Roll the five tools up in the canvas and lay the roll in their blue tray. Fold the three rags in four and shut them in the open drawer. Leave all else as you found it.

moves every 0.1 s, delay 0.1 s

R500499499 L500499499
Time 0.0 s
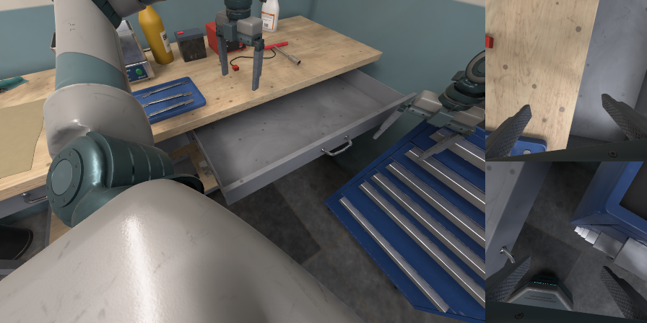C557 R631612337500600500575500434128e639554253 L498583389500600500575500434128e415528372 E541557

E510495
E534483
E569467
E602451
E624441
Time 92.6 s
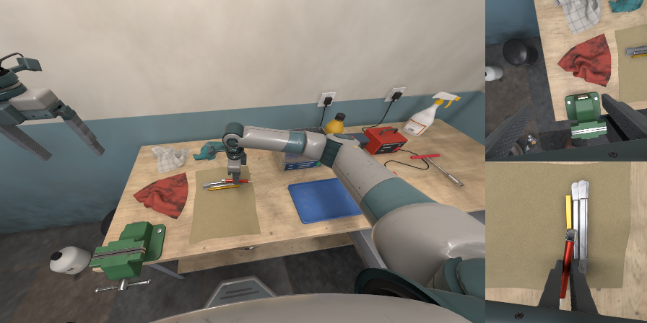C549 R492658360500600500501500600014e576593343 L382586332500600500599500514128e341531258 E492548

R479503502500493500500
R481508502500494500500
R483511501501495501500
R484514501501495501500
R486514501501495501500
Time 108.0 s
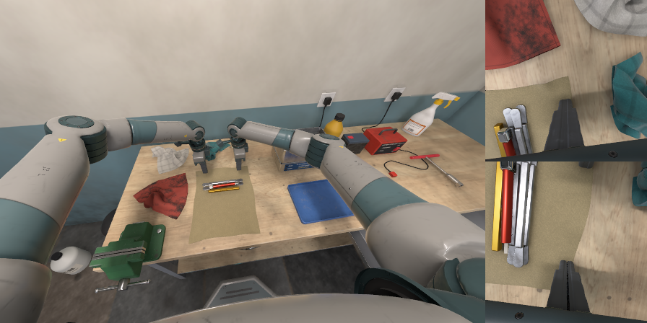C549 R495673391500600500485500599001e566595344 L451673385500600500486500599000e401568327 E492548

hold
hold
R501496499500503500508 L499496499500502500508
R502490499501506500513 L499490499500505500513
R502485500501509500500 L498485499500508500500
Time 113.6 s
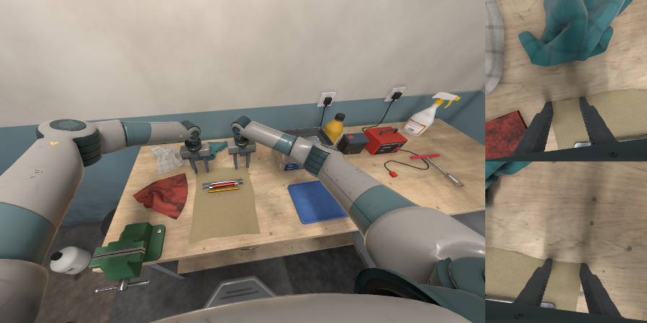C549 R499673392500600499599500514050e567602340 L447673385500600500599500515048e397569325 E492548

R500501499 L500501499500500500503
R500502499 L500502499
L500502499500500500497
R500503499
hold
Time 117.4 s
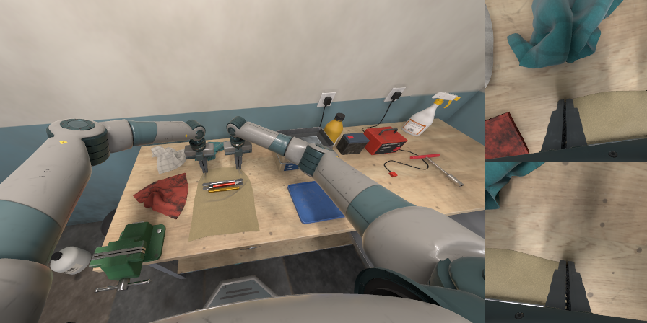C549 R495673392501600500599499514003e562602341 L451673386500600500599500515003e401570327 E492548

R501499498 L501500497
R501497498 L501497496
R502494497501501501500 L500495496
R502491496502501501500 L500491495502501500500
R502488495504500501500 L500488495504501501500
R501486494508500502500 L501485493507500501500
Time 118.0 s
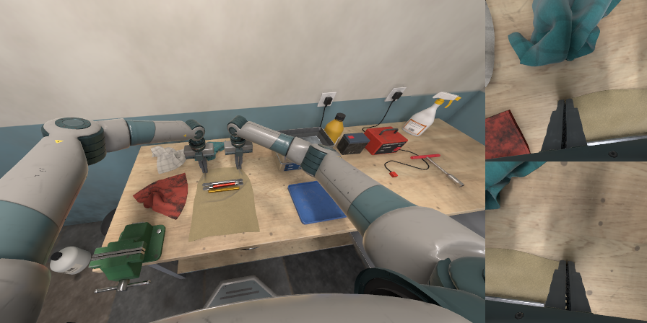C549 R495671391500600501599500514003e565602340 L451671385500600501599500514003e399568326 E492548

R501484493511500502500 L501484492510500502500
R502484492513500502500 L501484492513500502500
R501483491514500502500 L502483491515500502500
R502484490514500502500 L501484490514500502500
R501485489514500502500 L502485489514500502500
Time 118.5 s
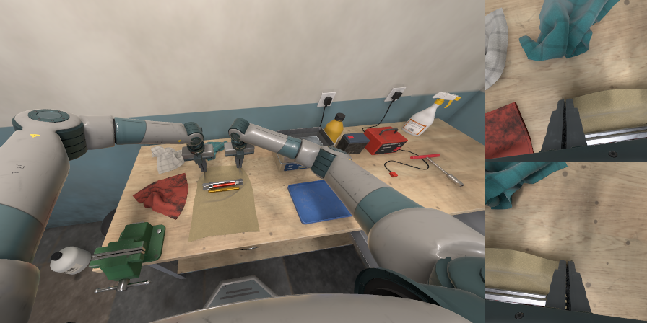C549 R496665388497598518599500514003e573604339 L451665382497598518599500514003e393562324 E492548

R502486486514500502500 L502486486513500502500
R502486484514500502500 L503486484514500502500
R503487482514500502500 L503486482514500502500
R503487481513500502500 L503488480514500502500
R503490480513500502500 L503490480513500502500
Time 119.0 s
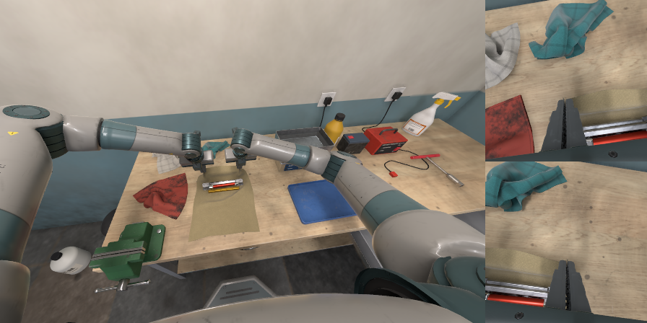C549 R496659383494593537599500514003e581606336 L452659376494593537599500514003e387558321 E492548

R503493480513500502500 L503493480513500502500
R503496480513500502500e511509492 L503496481513500502500
R503498481512500502500 L503499481512500502500
R503501481512500502500 L503500481512500502500
R503502482511500501500 L503502481512500502500
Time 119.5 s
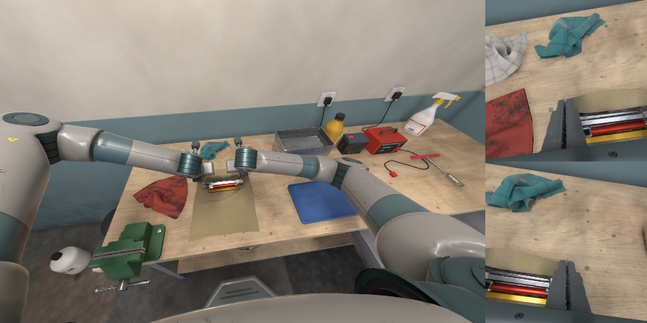C549 R497657375492584554599501514003e587610332 L453657369492584553599500514003e384561319 E492548

R503503482511500501500 L503503481512500501500
R503504482511500501500 L503503483511500501500
R502504484511500501500 L502504484510500501500
R502505485510500501500 L502505485510500502500e507520501
R502505487509500501500 L503506486509500502500e509519502
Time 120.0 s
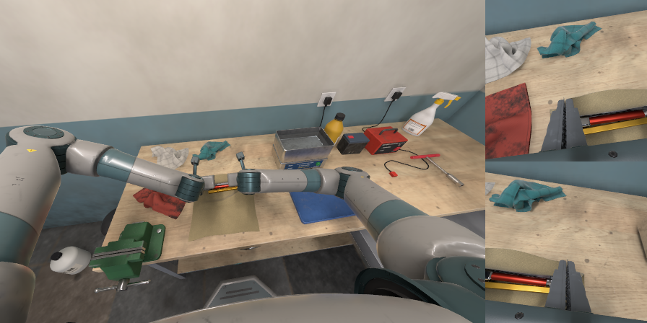C549 R499658369490574566599500514003e589616328 L454659362491575566599500514003e385569319 E492548

R502507488508500501500 L505507487508500501500e526493516
R502508488508500501500 L505508487507500501500e550467530
R502509489508500501500 L505508488507500501500e578448540
R503509489507500502500 L500507491506499502500e577453534
R502508490506500502500 L498503495504499502500e557469521
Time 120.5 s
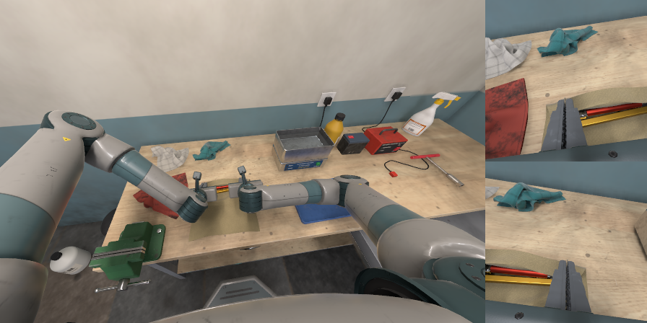C549 R499661364490567574599500514003e591621323 L456662357490567574599499514003e399565327 E492548

R501505492505500501500
hold
hold
R499500498 L499500499500499500500
hold
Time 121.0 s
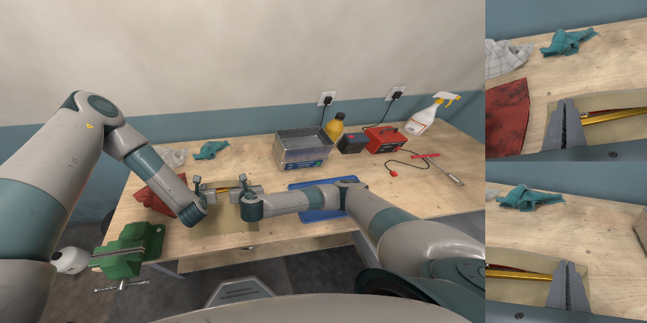C549 R499663362489561578599500514003e591624320 L455662357489564576599500514003e413556332 E492548

hold
hold
R500500497499500500500 L500500496499500500500e494501499
R501501495498500500500e501496501 L500501494497500500500e490504497
R501502492497500500500 L501502491496500499500e486505496
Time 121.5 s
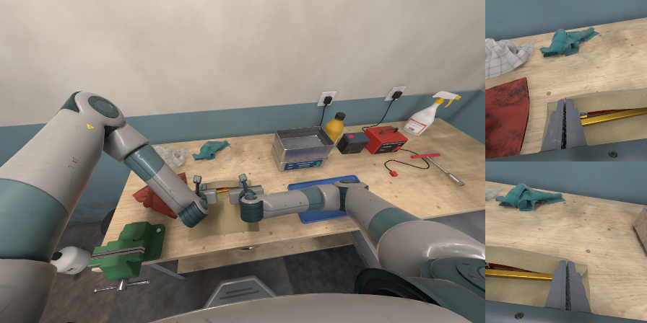C549 R499663362489562578599500514003e591624320 L455662356488564576599501515003e413557332 E492548

R501502491496500499500 L501502490495500499500e483505495
R501503490496500499500 L501503490495500499500e484506495
R501503491496500499500 L501503491495500499500e484508494
R501504491496500499500 L501504492496500499500e486508495
R501505492496500499500 L501505492496500499500e485511494
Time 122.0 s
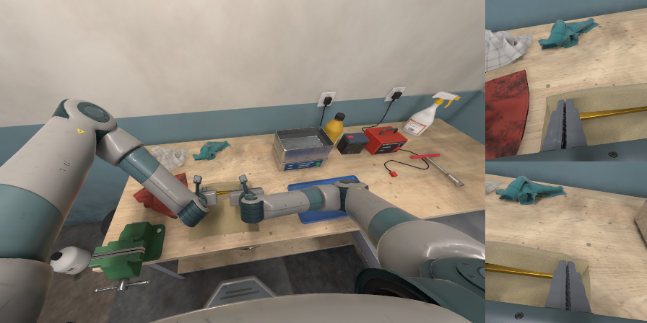C549 R500665358489566575599500514003e591624320 L456664353489570571599501515003e407560330 E492548

R501506492496500499500 L501506492e487512495
R501506493496500500500 L501506492497500499500e487513494
R501507493496500500500 L501506493e489512495
R501507494496500500500 L501506494497500500500e488513494
R501507495496500499500 L500507495e490515494
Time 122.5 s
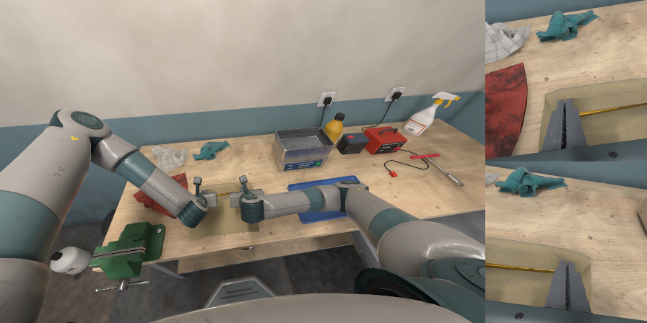C549 R500668356489570571599501514003e591624320 L456667351490572568599500515003e402565328 E492548

R501507495 L500506496498500500500e489513494
L499506497e492509496
Le494506497
hold
hold
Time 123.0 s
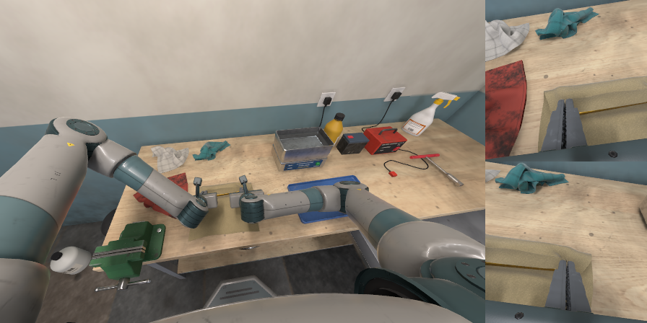C549 R500668356489571570599501514003e591625320 L457667350490573568599500515003e398569327 E492548

hold
R502504499498500499500 L499504497498500501500
R503502498497500498500 L498502497e495502498
R503499498 L498501496497501500500e492501496
R503498497496500497500 L498500495497501500500e489502495
R503497496496500497500 L498499494496500500500e489504494
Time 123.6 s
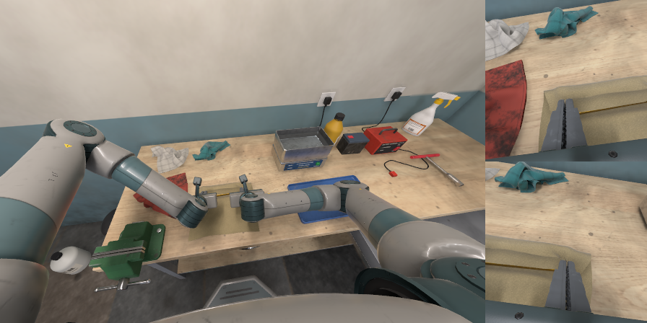C549 R500668355489572569599501514003e591624320 L456667350490574567599500514003e397570326 E492548

R503498495496500498500 L498499492
R503498494496500498500 L499499491497500501500
R503499493496500499500 L499499491498500501500
R503499493497501499500 L499500491498500500500
R502500492497501499500 L500500491498500500500
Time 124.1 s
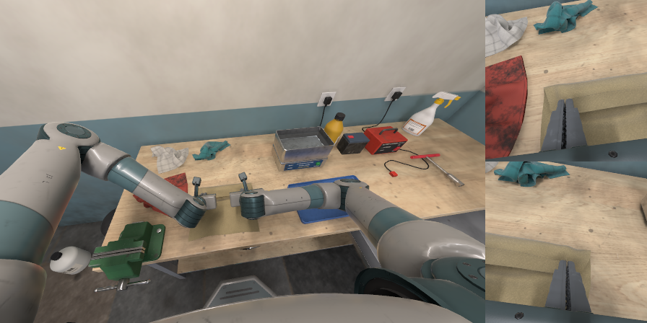C549 R501667353491576565599499515003e591623321 L456667347491576564599500514003e394571324 E492548

R502500492 L500501491498500500500
R502500492498500499500 L500501491498500500500
R502500492498500499500 L500501491498499500500
R502500492498500500500 L500501492498499500500
R502502493498501500500 L500503493
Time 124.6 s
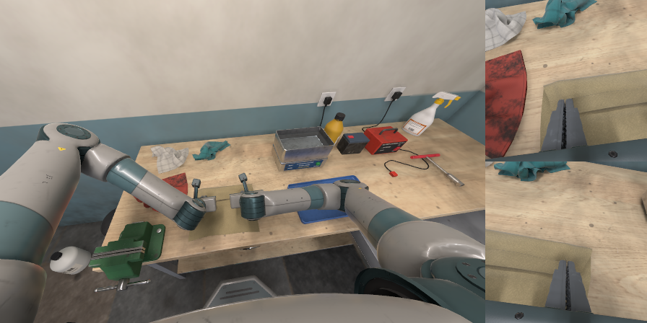C549 R501667350491578562599499515003e590624320 L457667343492578562599500514003e394571324 E492548

R502504494 L499504494
R502506495499500499500 L499506494499500501500
R502506495499500499500 L499506495
R502506496 L499506496
R502505496 L499505497499500500500
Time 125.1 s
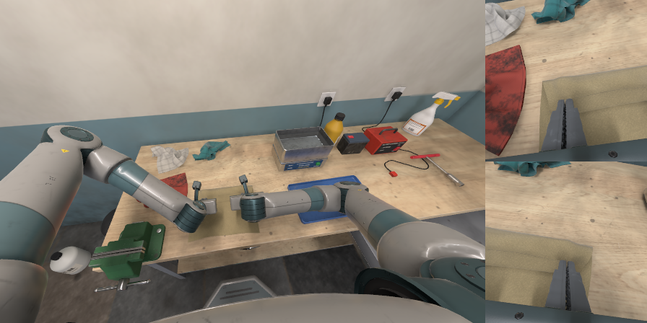C549 R502669348491579560599500515003e591625320 L457669341491579561599500513003e394573324 E492548

hold
R500499500 L499499500500500500500
R501499500 L499499500
hold
hold
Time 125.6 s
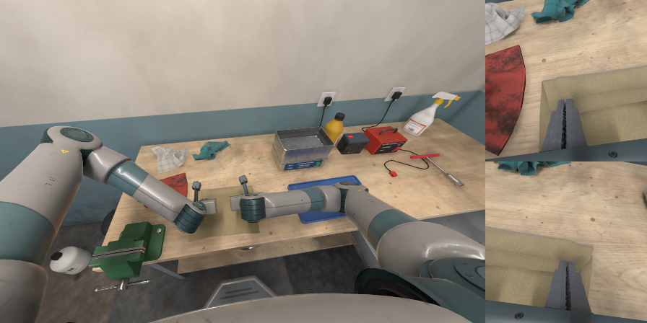C549 R502669348491579560599500515003e590625319 L457669341492579561599500513003e394573323 E492548

hold
R501500500
R501500500500500500519 L499500499499499501520
hold
L499500500
L500500500
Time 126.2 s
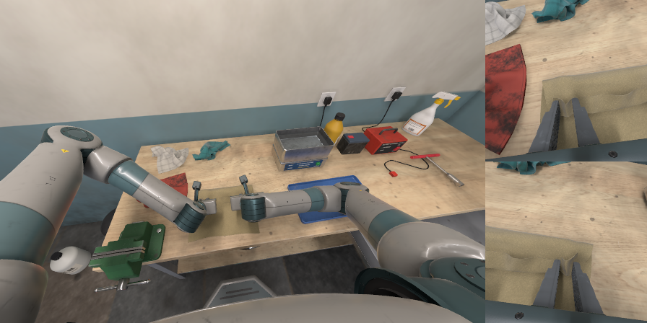C549 R502669348491580560599500515022e591625319 L457669341491579560599501514023e394573324 E492548

hold
hold
hold
hold
hold
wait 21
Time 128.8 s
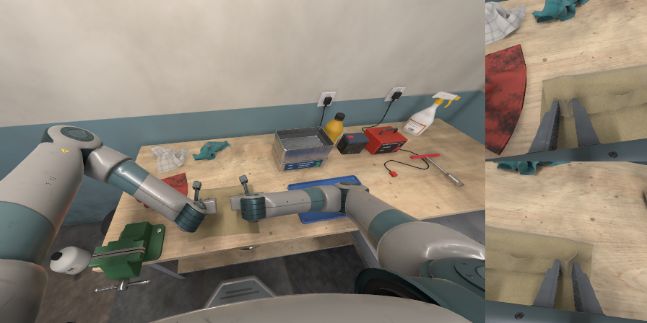C549 R502669348491580560599500515022e591625319 L457669341491579560599501514023e394573324 E492548

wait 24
R501496496 L500497496
R502493493 L500493493499500500500
R503489490 L500489490
R503487488499501499500 L500486488
R503486487 L500486487499499500500
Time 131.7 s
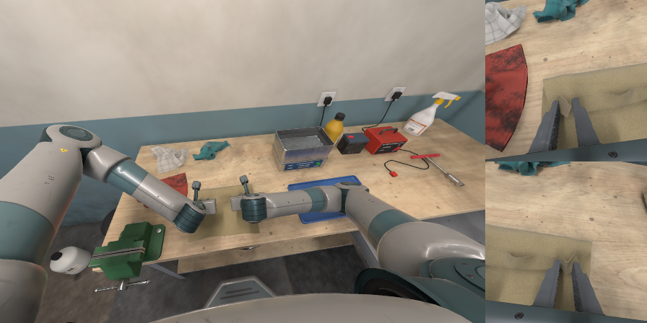C549 R502668346491580560599500515022e591625319 L457668339491580559599501514023e394572323 E492548

R503485488498501500500 L500485488498499500500
R503486492498500500500 L500486491498499499500
R503487496498499500503 L500487495497499499506
R503487499497497498500 L500488498497497498500
R504488501496495496504 L500489500496495497505
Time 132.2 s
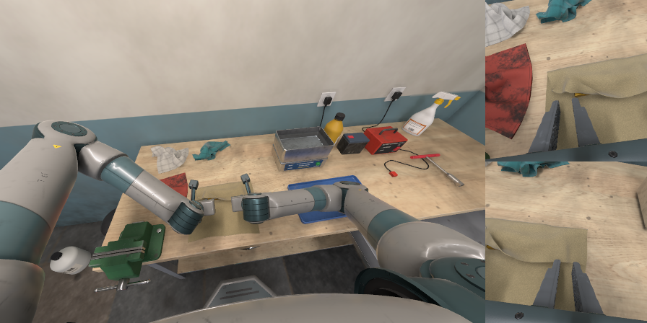C549 R504662342492581558599500514023e590625320 L457662336491581557599500515029e393569324 E492548

R505487503494492495500 L500489501495492495500
R506487504493490493500e508476517 L500489503495489494505
R507487506492487492500 L500489504494487492500
R508487507491485491504 L500489504493485491504
R509488508489484490500 L500489505493484490500
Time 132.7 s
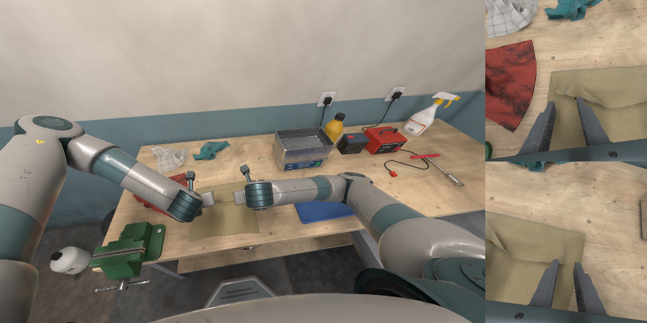C549 R506657344492586550596494526027e592618325 L457658336490586550596495527039e390565322 E492548

R509488509489482490503 L499490505492483490505
R510488509488481489500 L500490506492482489500
R510488510489480490500 L499491506492481489504
R509489510488480490500 L500492506493481489500
R509490510489481491504 L499493506493481490505e490496493
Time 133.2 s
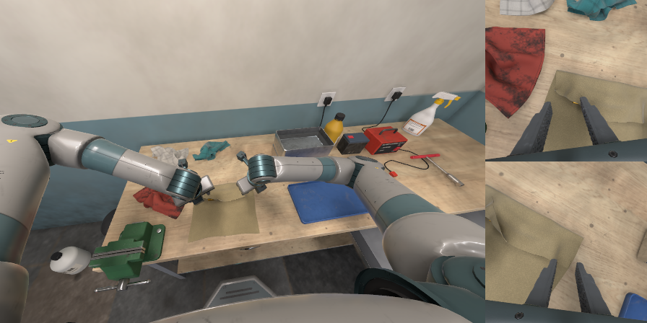C549 R509653348494594534585486551034e596605332 L457654339492592538585486551052e383562319 E492548

R508491509489481492500 L500494506493481491500
R507493509490482493500 L500494506493482492504
R506494509491483495500 L500496505494483493500
R505496509491483497503 L500497505495484494505
R505496508491484498500 L501499505495484495500
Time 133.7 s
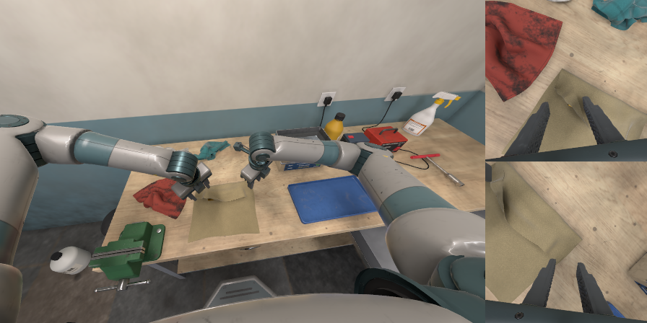C549 R513649352498598518566488574038e598596336 L456652342496596527566483573061e379560316 E492548

R505497509491484499500 L502500505495484496504
R504497509491483500500 L503501505495483496500
R504498510490482500500 L504501506495482496504
R503498510489481500500 L504502506494481496500
R503497511488480500504 L505502507494480496504
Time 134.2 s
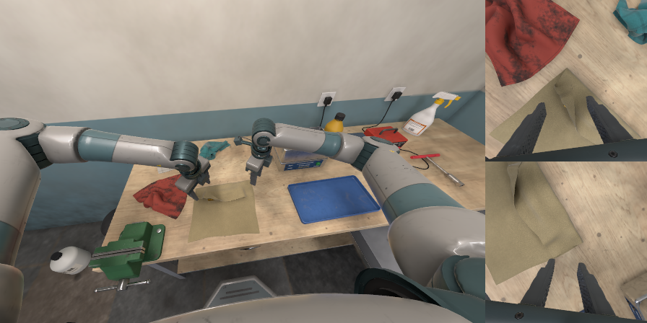C549 R515649356497600504546498589041e599591337 L457652344496598518546485588074e379562316 E492548

R502497511488480500500 L506503506494480497500
R503498511488480501500 L506503506494480497505
R502498510488480501500 L506502506495480497500
R502498510489481501500 L506503506495481497504e507505504
R501498509489482501500 L507503506495482497500
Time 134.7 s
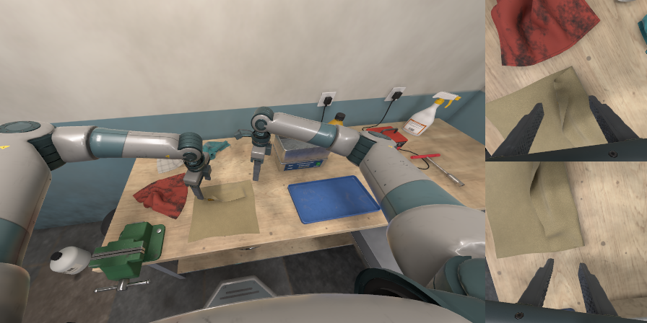C549 R516648361498599485518515597045e596588339 L459653347497600508518492598083e382565318 E492548

R502499508490483500503 L507503505495484497504
R502499507491484500500e481494508 L506502505496485498500
R502498507492486500505e482489509 L505502504497487498504
R501498505494489500500e485489508 L504501503497489498500
R501498504495491500500 L503501502498491498500
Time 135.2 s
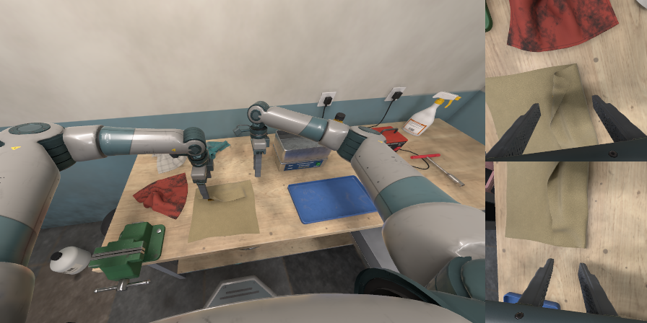C549 R516648365502596471494530595050e589586342 L462655350500600501494499600095e385567319 E492548

L502500501498494499500
hold
hold
hold
hold
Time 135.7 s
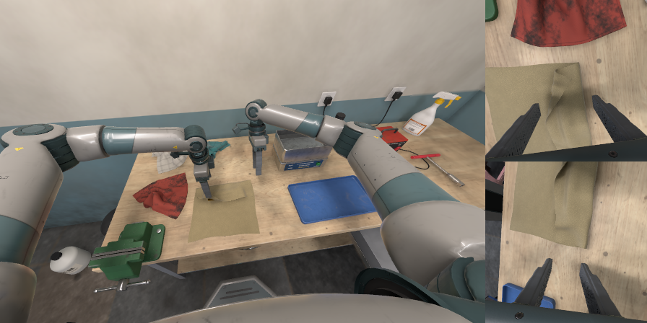C549 R517647366505594466487534593050e586584344 L463655351501600499485502599095e386568319 E492548

hold
L498502505
L497505512
L495508520
L494510524
L494511526
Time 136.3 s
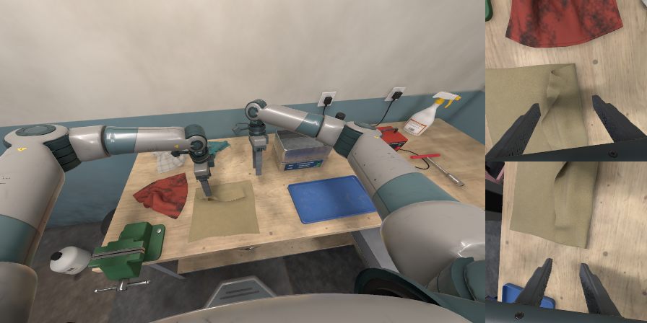C549 R517647366505594467487534593050e586584344 L462657354501600498486502599095e387569320 E492548

L494511526501500500500
R500499499 L495509523
L496507518
L497504510
L498502504
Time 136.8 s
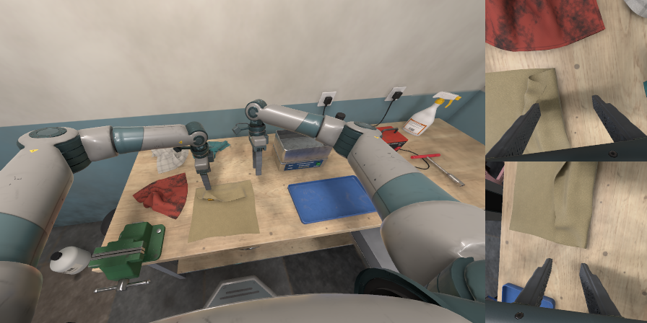C549 R517647366505594467487534593050e586584344 L460661364501600498486502599095e390572321 E492548

hold
hold
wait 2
L500501499
L500502499
L500504499
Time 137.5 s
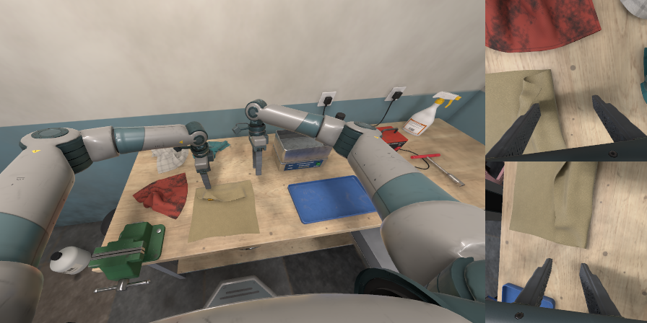C549 R517647366505594467487534593050e586584344 L459662366501600499486501599095e390572321 E492548

L500505499
L500506499
L500507499
L500507499
L500507499
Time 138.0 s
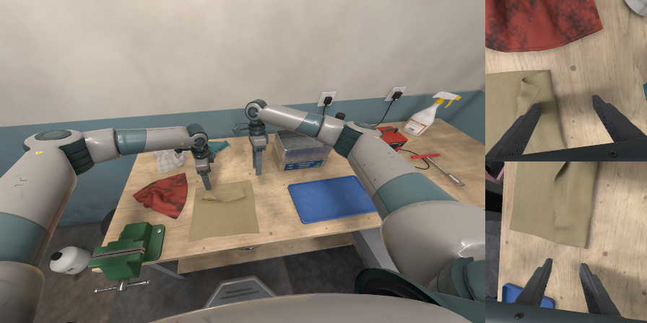C549 R517647366505594467487534593050e586584344 L459664366501600499485501599095e390574321 E492548

L501506499
L501506499
L501505499
L500505499
hold
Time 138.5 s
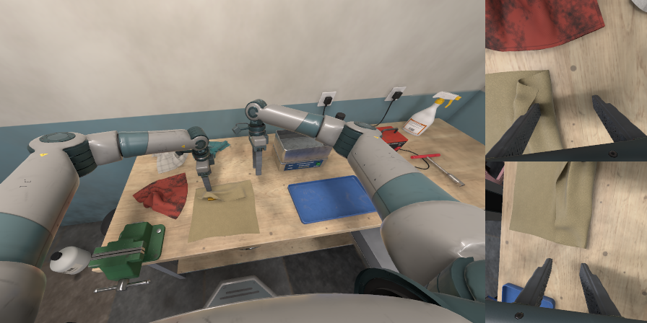C549 R517647366505594467487534593050e586584344 L459668366501600499486501599095e391575321 E492548

hold
L500499499
hold
hold
hold
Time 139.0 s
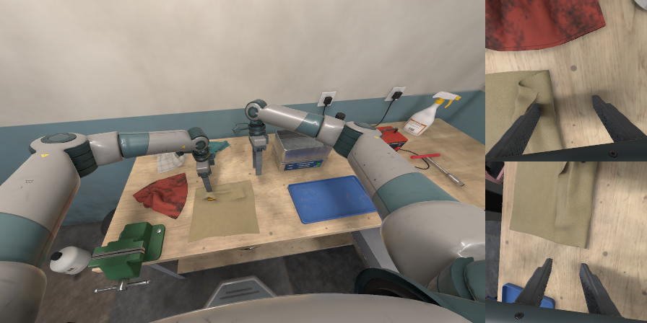C549 R517647366505594467487534593050e586584344 L459668366501600499486501599095e391576321 E492548

hold
hold
hold
L500498498
L500498497
